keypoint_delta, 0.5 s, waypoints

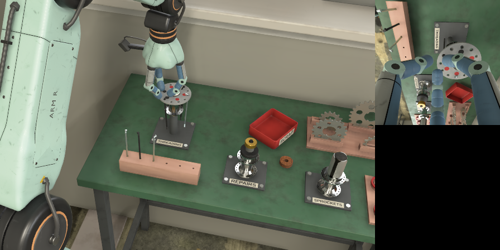R -31 691 871, 1 100 0, 65 -1 76, 17, tips 0 -16 147, 14 8 147, -14 8 146. Camera 872, 3 68 74, 100 -4 0

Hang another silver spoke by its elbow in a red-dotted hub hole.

R489507433530499489467499514t500500500i500500500m499501500
